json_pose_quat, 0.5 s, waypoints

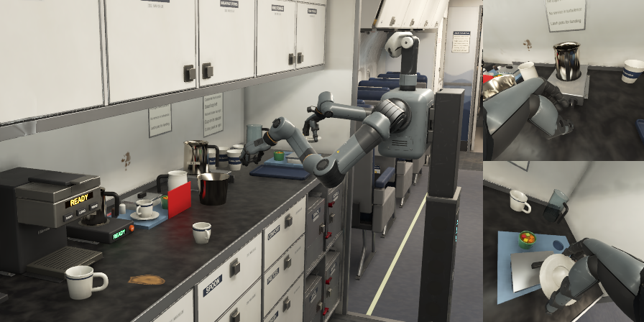R 569 -439 134, 2 3 -100, 71 -70 -1, 92, tips 17 -9 123, 29 101 125, 6 99 124, -14 43 56. L 660 106 114, 29 -41 -87, -82 -57 -1, 27, tips 17 -25 123, 25 -68 125, 6 -69 125, -13 -40 67. Base. Camera -312 2427 664, 39 -89 -21, -92 -40 0
{"right": {"position": [0.569, -0.439, 0.134], "rotation": [0.009, -0.923, -0.384, -0.012], "gripper": 0.092, "thumb": [0.017, -0.009, 0.123], "index": [0.029, 0.101, 0.125], "middle": [0.006, 0.099, 0.124], "ring": [-0.014, 0.043, 0.056]}, "left": {"position": [0.660, 0.106, 0.114], "rotation": [0.118, 0.855, -0.449, 0.231], "gripper": 0.027, "thumb": [0.017, -0.025, 0.123], "index": [0.025, -0.068, 0.125], "middle": [0.006, -0.069, 0.125], "ring": [-0.013, -0.040, 0.067]}, "base": [0.000, 0.000, 0.000]}

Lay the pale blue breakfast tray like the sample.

{"right": {"position": [0.676, -0.557, 0.090], "rotation": [0.012, -0.907, -0.422, -0.008], "gripper": 0.077, "thumb": [0.017, 0.006, 0.126], "index": [0.028, 0.093, 0.126], "middle": [0.006, 0.093, 0.125], "ring": [-0.013, 0.043, 0.056]}, "left": {"position": [0.660, 0.107, 0.114]}}
